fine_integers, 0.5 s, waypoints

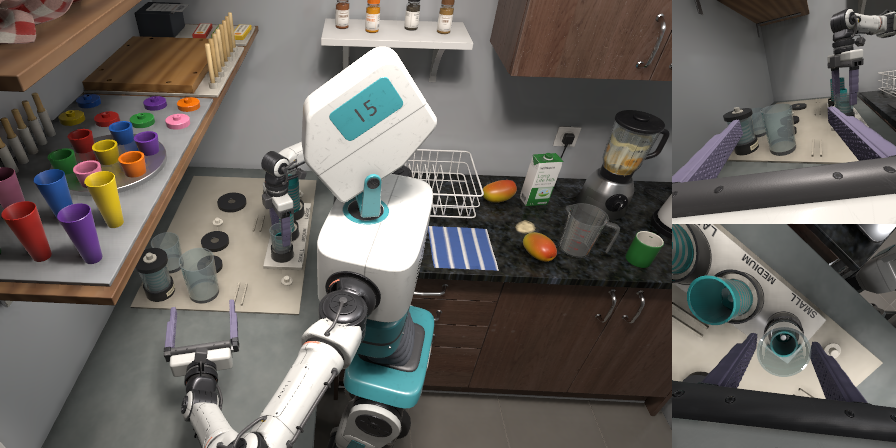R 387 -231 113, 0 0 -100, -70 71 0, 79. L 422 172 188, 47 -88 0, -88 -47 0, 128. Base. Camera -104 815 1105, 22 -74 -64, -96 -29 1
38695,-23061,11307,11882,-29066,-69,7899,42244,17189,18784,15572,-9402,15620,12800,0,0,0

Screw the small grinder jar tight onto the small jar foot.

38705,-23060,11258,11920,-29052,-64,6399,42245,17182,18787,15570,-9402,15618,12800,-5,5,-4
